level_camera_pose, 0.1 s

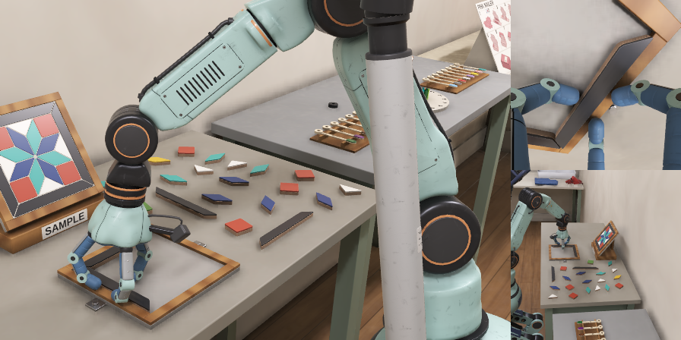R -190 583 835, -13 98 -13, -56 -18 -81, 37, tips 0 -28 132, 22 13 132, -22 13 132. Base. Camera 597, 2 40 91, 100 -5 0
R452646459487598487444482419037t500500500i500500500m500500500 B500500500

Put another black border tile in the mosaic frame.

R452646459487598487444482419038m499500500
